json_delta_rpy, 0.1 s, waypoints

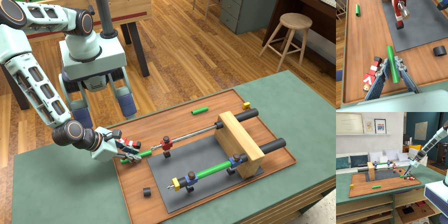R 541 53 831, 3 60 -80, 100 -4 0, 19. Base. Camera 1017 3 1592, -61 25 -75, 39 92 -2

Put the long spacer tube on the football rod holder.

{"arm": {"position": {"x": 0.0, "y": -1.4, "z": 6.0}, "grip": 0.08}, "base": {"forward": 0.2, "left": -0.2, "turn_left": 0.0}}
